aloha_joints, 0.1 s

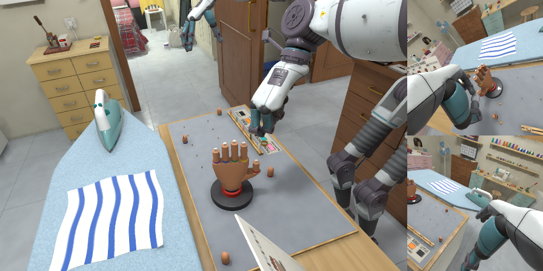R joints 76 76 -42 113 -94 64 -156, 661 -364 266, -6 25 -97, 97 24 0, 119, tips 21 -14 152, 30 130 154, 6 130 154. L joints 130 50 -112 126 64 -88 113, 633 191 193, -7 -6 -100, -81 -57 9, 8, tips 24 -37 133, 27 -75 135, 9 -56 78. Torso joints 476. Camera 873 660 573, -13 -79 -60, -97 22 -10
[2.277, 0.871, -1.955, 2.194, 1.114, -1.531, 1.967, 0.07, 0.024, -0.037, 0.133, 0.027, -0.075, 0.135, 0.009, -0.056, 0.078, 1.325, 1.328, -0.742, 1.971, -1.634, 1.113, -2.721, 1.00, 0.021, -0.014, 0.152, 0.030, 0.130, 0.154, 0.006, 0.130, 0.154, 0.476]

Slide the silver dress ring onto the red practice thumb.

[2.270, 0.841, -1.945, 2.077, 1.202, -1.605, 2.092, 0.00, 0.025, -0.043, 0.131, 0.028, -0.070, 0.133, 0.009, -0.055, 0.079, 1.329, 1.325, -0.742, 1.968, -1.635, 1.116, -2.721, 1.00, 0.021, -0.013, 0.152, 0.030, 0.130, 0.154, 0.006, 0.130, 0.155, 0.475]
